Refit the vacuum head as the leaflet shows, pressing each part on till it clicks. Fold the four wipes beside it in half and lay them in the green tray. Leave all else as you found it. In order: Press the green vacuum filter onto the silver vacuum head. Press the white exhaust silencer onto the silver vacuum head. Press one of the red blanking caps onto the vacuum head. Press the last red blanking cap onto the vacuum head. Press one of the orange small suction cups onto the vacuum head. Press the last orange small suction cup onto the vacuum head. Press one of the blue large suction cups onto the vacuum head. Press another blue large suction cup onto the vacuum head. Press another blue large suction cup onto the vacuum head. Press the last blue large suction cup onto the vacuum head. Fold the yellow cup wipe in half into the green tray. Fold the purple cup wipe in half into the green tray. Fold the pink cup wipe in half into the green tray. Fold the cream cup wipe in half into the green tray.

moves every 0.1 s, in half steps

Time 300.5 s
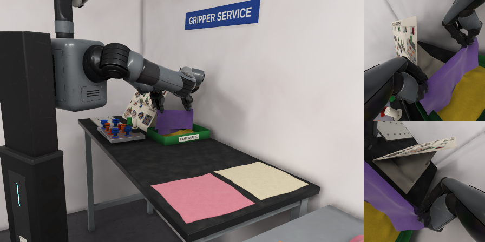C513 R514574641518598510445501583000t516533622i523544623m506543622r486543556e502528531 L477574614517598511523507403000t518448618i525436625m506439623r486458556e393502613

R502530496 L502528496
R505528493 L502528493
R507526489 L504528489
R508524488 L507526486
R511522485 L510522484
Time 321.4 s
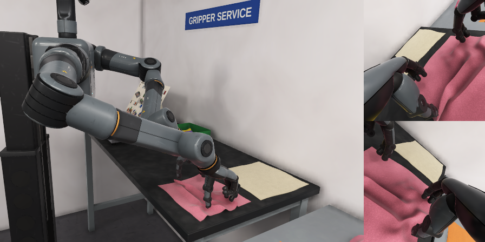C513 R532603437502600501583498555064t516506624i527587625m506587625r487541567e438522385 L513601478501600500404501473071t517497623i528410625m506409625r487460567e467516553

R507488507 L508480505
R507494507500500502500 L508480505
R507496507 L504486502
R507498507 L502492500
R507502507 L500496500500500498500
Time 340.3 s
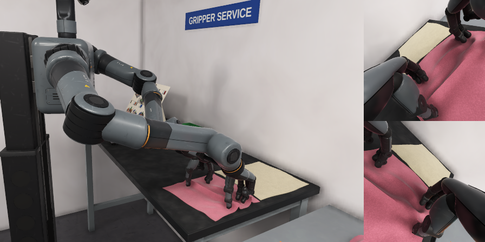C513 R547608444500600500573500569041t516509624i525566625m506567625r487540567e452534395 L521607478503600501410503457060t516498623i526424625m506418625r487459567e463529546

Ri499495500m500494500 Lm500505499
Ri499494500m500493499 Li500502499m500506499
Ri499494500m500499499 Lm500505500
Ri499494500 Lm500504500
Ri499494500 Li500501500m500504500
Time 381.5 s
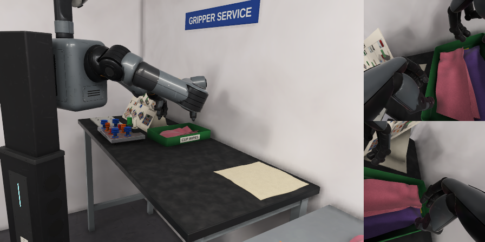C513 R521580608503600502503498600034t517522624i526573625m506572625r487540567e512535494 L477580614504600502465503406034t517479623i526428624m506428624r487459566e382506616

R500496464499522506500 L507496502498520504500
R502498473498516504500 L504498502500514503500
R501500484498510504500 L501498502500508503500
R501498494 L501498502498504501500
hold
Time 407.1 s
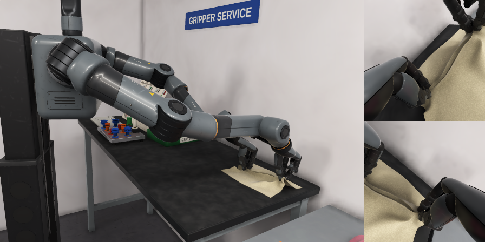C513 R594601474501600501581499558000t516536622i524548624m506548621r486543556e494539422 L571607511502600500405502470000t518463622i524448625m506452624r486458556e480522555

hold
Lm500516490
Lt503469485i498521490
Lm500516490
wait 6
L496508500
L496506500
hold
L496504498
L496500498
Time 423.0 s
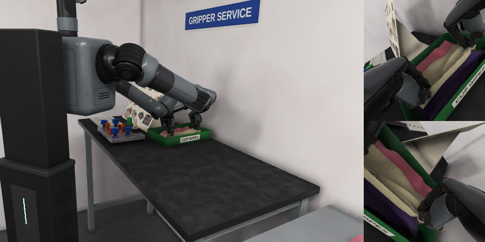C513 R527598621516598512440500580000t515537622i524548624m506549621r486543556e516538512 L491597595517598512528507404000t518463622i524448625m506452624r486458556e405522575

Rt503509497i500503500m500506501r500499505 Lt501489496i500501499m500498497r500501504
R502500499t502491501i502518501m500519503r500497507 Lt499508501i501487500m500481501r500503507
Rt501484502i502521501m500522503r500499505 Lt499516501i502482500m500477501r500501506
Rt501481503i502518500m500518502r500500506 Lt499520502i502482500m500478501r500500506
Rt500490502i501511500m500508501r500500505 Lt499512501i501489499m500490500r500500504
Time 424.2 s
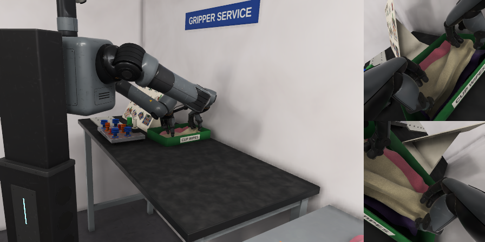C513 R527597621516598512440500580034t517522623i526572625m506573625r487540567e516538512 L491597595517598512528507404035t517478623i526427624m506428625r487460566e405522576

R503496498 L499496498
R503492498 L499494498
R502492499 L501492497
R502488499 L501488497
R500484500 L500486500
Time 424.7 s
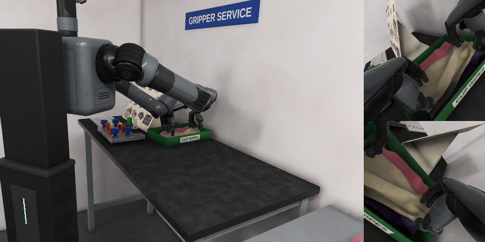C513 R527596620516598512440500580034t517522623i526572625m506573625r487540567e517537511 L491595594517598512528507404035t517478623i526427624m506428625r487460566e405521576

R500482500 L498484501
R499482498 L500480500
R499474498 L500472500e499480507
R499462498 L498460501e497472511
R498454497500502500500 L494456501500502500500
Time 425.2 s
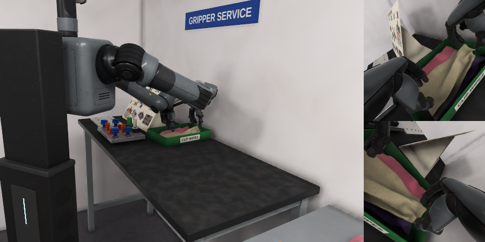C513 R527589620516598512440500580034t517522623i526572625m506573625r487540567e518535510 L491588594517598512528507404035t517478623i526427624m506428625r487460566e404517578

R498456492500508500500 L490458503499506503500
R498466488499514503500 L485468506499512503500
R497478483498518505500 L480478509498518505500
R497486479498522508500e515494466 L477484513498522505500
R495490475498524508500 L476488514498522505500
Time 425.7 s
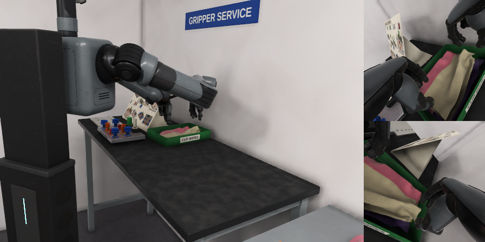C513 R527581617515598510452499588034t517522623i526572625m506573625r487540567e522533504 L487581596515598510515507401035t517478623i526427624m506428625r487460566e397511584

R492490474498524505500 L476490514498522505500
R492490474498524505500 L477490513499524507500
R492490474499524507500 L478488515499524507500e469476518
R491490475498524508500 L480488514498522505500e468472516
R490490474498524508500 L481490515498522505500e469480515
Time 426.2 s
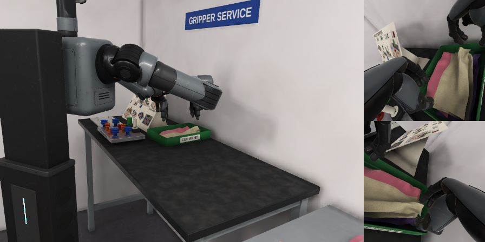C513 R524578610510599506473497596034t517522623i526572625m506573625r487540567e525533495 L481578600511599506493507400035t517478623i526427624m506428625r487460566e388505590

R489490472498524505500 L481490515498522505500
R487490473498524505500 L481488515498522505500
R487490473498524508500 L483490514498524505500
R487490473498524508500 L486490515498524508500
R484492472498524505500 L487490517498522508500
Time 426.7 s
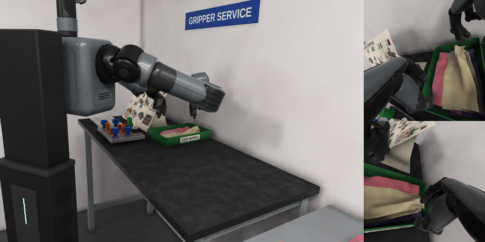C513 R521575602505600503496497600034t517522623i526572625m506573625r487540567e526533487 L476575604505600503471504404035t517478623i526427624m506428625r487460566e379502593

R484492472498522505500 L488490516498522505500
R483490475497522506500 L487490514498522505500
R485492478498520505500 L488490511500518504500
R489494485499514503500 L493494508499512503500
R495498491 L498498504e496488500
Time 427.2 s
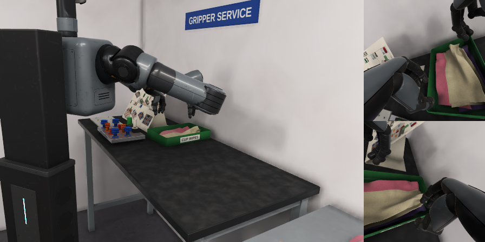C513 R517573596501600502515498599034t517522623i526572625m506573625r487540567e526534482 L473573607501600501455502411035t517478623i526427624m506428625r487460566e374499594

R499498498498502501500 L499498503500502500500e502492499
hold
R498500501
hold
hold
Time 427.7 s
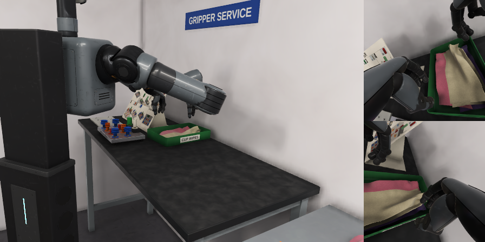C513 R516573596501600501516499599034t517522623i526572625m506573625r487540567e526534482 L473573608501600501454502411035t517478623i526427624m506428625r487460566e374498594

R502502503500496500500t500497500i500503500m500503500
R503506510502490499500t500494500i501505500m500505500
R505510518501482497500m500505500
R505514525501476497500
R507516528501474497500i500501500
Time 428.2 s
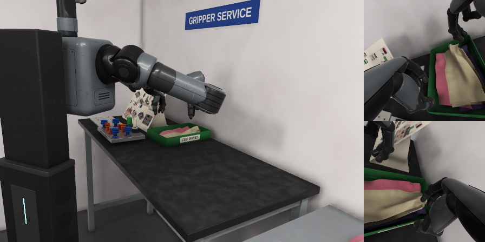C513 R518575599502600501504499600045t517516623i526577625m506578625r487540567e526534485 L473573608501600501454502411035t517478623i526427624m506428625r487460566e374498594

R508518530500472496500
R508516530502470495500
R508518530502470496500
R508518530501472497500
R507518528500472496500
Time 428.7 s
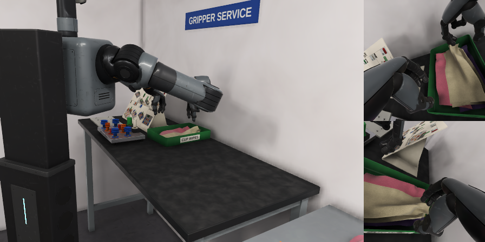C513 R520580608505600502477499597045t517516623i526578625m506578625r487540567e524534494 L473573608501600502454502411035t517478623i526427624m506428625r487460566e374498594

R508518530502470495500 L500500500
R510516529502470495500
R510516529500472496500
R508518530501472497500
R507516528502472496500
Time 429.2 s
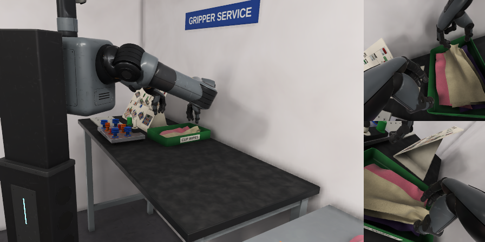C513 R523585616507600504451501587045t517516623i526578625m506578625r487540567e521534506 L473573608501600502454502411035t517478623i526427624m506428625r487460566e374498594

R506516527502474495500
R505518520500480496500
R502520512501488497500
R503526505
R501530502
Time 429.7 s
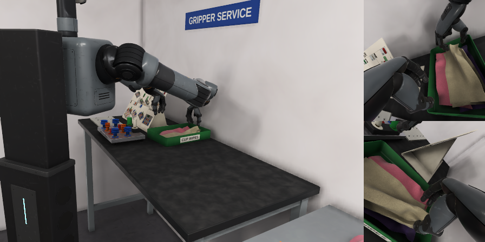C513 R524591620509599505438502578045t517516623i526578625m506578625r487540567e516534515 L473573608501600501454502411035t517478623i526427624m506428625r487460566e374498594

R500530500500500500500
R500528500
R502524499
R499518498
R499512498
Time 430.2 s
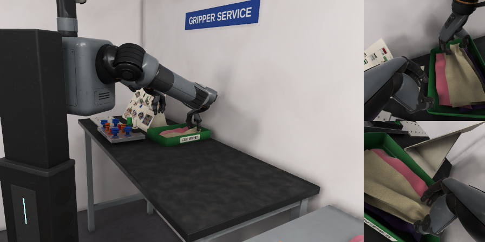C513 R524598620509599505438502578045t517516623i526578625m506578625r487540567e514537516 L473573608501600501454502411035t517478623i526427624m506428625r487460566e374498594

R500508500
hold
R498502501
hold
R500500500
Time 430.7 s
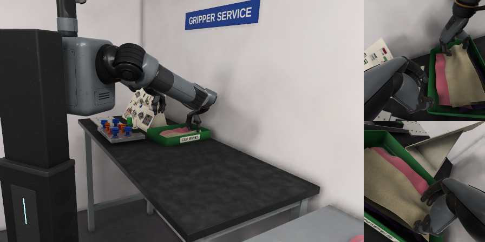C513 R524599620509599505438502578045t517516623i526578625m506578625r487540567e514537516 L473573608501600501454502411035t517478623i526427624m506428625r487460566e374498594

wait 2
R500496500
R500494500
R500488500
R499484498
R499480498
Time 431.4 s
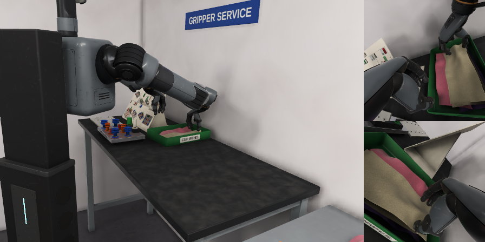C513 R524597620509599506438502578045t517516623i526578625m506578625r487540567e514536516 L473573608501600501454502411035t517478623i526427624m506428625r487460566e374498594

R499482498e508488498
R500480500
R499480498
R497480499
R497480499
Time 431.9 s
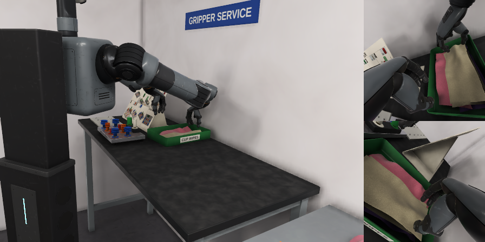C513 R524592620509599505438502578045t517516623i526578625m506578625r487540567e516534515 L473573608501600501454502411035t517478623i526427624m506428625r487460566e374498594

R497480499
R499480498
R499480498
R497482499
R497488499
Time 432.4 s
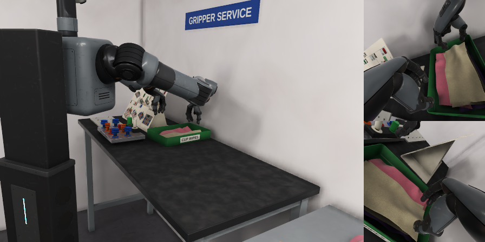C513 R523586620509599505438502578045t517516623i526578625m506578625r487540567e518533514 L473573608501600501454502411035t517478623i526427624m506428625r487460566e374498594

R499492498
R499496498
hold
R500500500
hold
R500498500t500498500i500503500m500502500 Lt500503500i500497500m500497500
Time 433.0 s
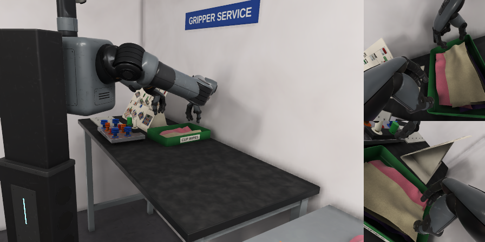C513 R523585620509599505438502578045t517516623i526578625m506578625r487540567e518532514 L473573608501600501454502411035t517478623i526427624m506428625r487460566e374498594

R497494495t500492500i501508500m500508500 L497498499t500509500i501492500m500491500
R491486489t500487500i501513500m500513500 L492494498t500514500i501487500m500486500
R486474480t500483500i502516500m500516500 L485490495t500517500i502484500m500484500
R481466471t500485501i502517500m500517500 L480486493t500518500i501484500m500483500
R479460466t500483498i501513499m500516499 L475484493t500516500i502482500m500483500
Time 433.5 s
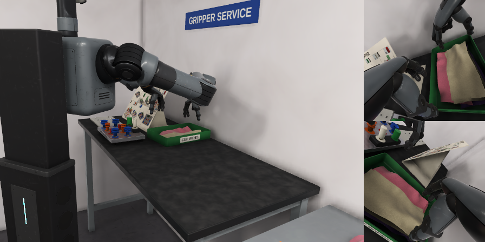C513 R520579615509599506438501578087t517496624i528600625m506599625r487540567e521532508 L469571607501600502454502411077t517500624i528406625m506406625r487460566e371496595

R479460463i501508498 L475484496t500516498i501485499m500484500
R480466461498504501500i500504499m500506500 L475484496
R483472457498510504500 L476484495
R482476453498516504500e521484444 L475484493
R485482449498520504500 L475484496
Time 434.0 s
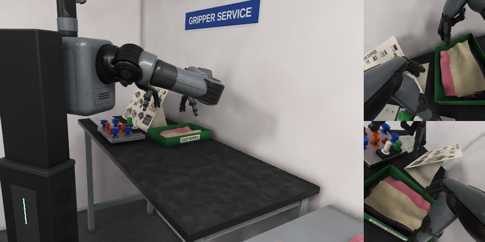C513 R514571604508600504445501584096t517487622i529606624m506607625r487540567e526528496 L463566606501600501454502411096t517513622i529394624m506393625r487460566e364494595

R484484447498522505500 L473484497
R486486446498522505500 L473484497
R486488446498522504500 L474486499
R486486446498522504500 L476486498e477482497
R486486446499522503500 L476484498
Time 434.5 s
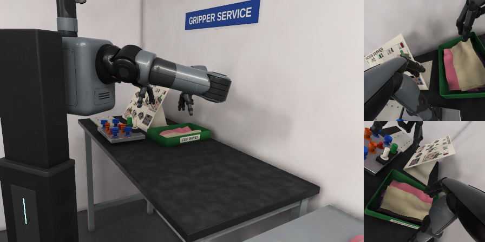C513 R510567589506600502465500594096t517487622i529606623m506607625r487540567e529523479 L456562605501600501454502411096t517513622i529394624m506393625r487460566e357490595

R486486446499522503500 L474484499
R486486446498522505500 L472486500
R486486446498522505500 L473486501
R486486446498522504500 L475486500
R486486446498522504500 L474484499
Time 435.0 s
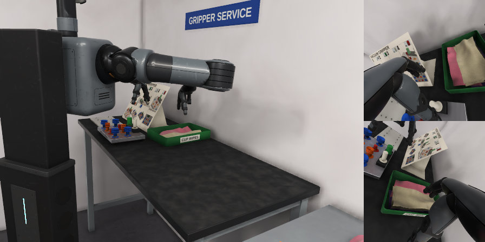C513 R506563574502600501485499599096t517487622i529606623m506607625r487540567e529513463 L449558605501600501454502411096t517513622i529394624m506393625r487460566e349488594

R486488448498520504500 L476484498
R486488451498518504500 L477486499
R488492463498514504500e486438471 L482490501
R492496477498510501500e490462483 L488494500
R497498490e495484491
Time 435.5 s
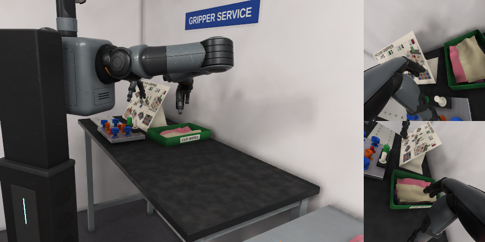C513 R503560565500600500499500600096t517487622i529606623m506607625r487540567e526498454 L444555605501600501454502411096t517513622i529394624m506393625r487460566e343486593

hold
hold
hold
hold
hold
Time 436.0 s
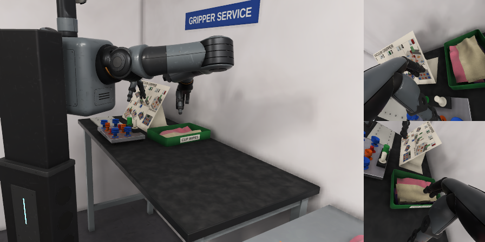C513 R503560565500600500499500600096t517487622i529606623m506607625r487540567e526497454 L444555605501600501454501411096t517513622i529394624m506393625r487460566e343486593

hold
hold
hold
hold
hold
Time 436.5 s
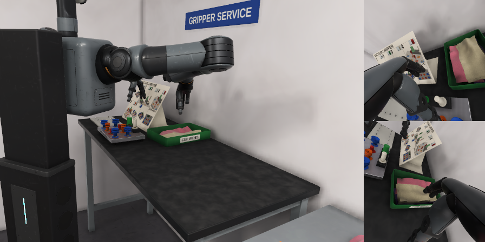C513 R503560565500600500499500600096t517487622i529606623m506607625r487540567e526497454 L444555605501600501454501411096t517513622i529394624m506393625r487460566e343486593

hold
hold
hold
hold
hold
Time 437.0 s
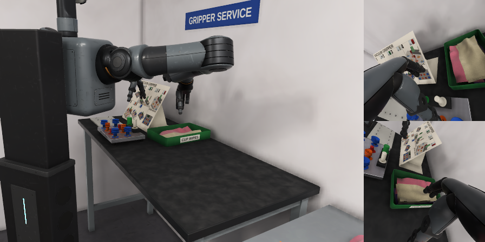C513 R503560565500600500499500600096t517487622i529606623m506607625r487540567e526497454 L444555605501600501454501411096t517513622i529394624m506393625r487460566e343486593

done
